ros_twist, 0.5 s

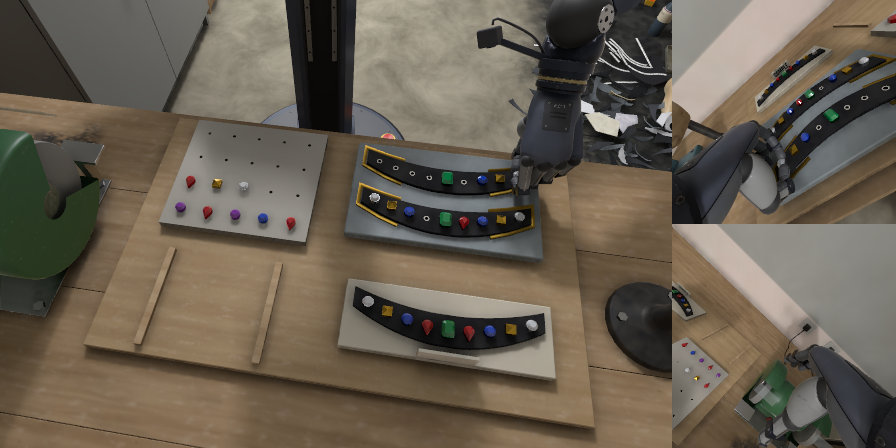R 451 -292 343, 0 0 -100, 100 0 0, 96, tips 15 -12 123, 21 106 124, 4 106 125, -13 107 122, -28 104 102. L 474 295 28, 4 -1 -100, -98 18 -4, 1, tips 18 -35 105, 18 -58 108, 7 -45 63, -10 -43 56, -22 -42 51. Camera 863 32 585, -50 0 -87, 0 100 0

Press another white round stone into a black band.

right_twist: {linear: {x: 0.000, y: 0.000, z: 0.000}, angular: {x: 0.00, y: 0.00, z: 0.00}}
right_gripper: {position: 0.096}
right_thumb: {thumb_x: 0.000, thumb_y: 0.000, thumb_z: 0.000}
right_index: {index_x: 0.000, index_y: 0.000, index_z: 0.000}
right_middle: {middle_x: 0.000, middle_y: 0.000, middle_z: 0.000}
right_ring: {ring_x: 0.000, ring_y: 0.000, ring_z: 0.000}
right_little: {little_x: 0.000, little_y: 0.000, little_z: 0.000}
left_twist: {linear: {x: -0.002, y: 0.000, z: 0.001}, angular: {x: 0.00, y: 0.00, z: 0.00}}
left_gripper: {position: 0.013}
left_thumb: {thumb_x: -0.001, thumb_y: 0.019, thumb_z: 0.005}
left_index: {index_x: -0.003, index_y: -0.021, index_z: 0.003}
left_middle: {middle_x: 0.000, middle_y: 0.001, middle_z: 0.011}
left_ring: {ring_x: 0.000, ring_y: 0.003, ring_z: 0.007}
left_little: {little_x: 0.000, little_y: 0.002, little_z: 0.004}
